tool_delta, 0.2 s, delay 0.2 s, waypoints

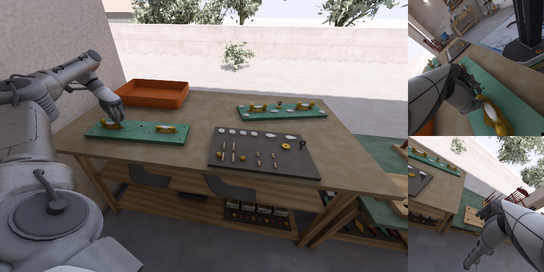R 613 228 82, 0 100 0, 49 0 87, 104, tips 9 -10 133, 25 112 135, 7 113 135, -11 113 131. L -408 414 639, 1 100 1, -94 1 35, 12, tips 16 -35 134, 26 -66 136, 6 -61 134, -11 -47 61. Base. Head 29 39. Camera 482, 0 63 78, 100 0 0

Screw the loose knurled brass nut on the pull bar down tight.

R500500500 L500502501499500464501t500500499i500498500m500500499r500500500 B500500500 E499500
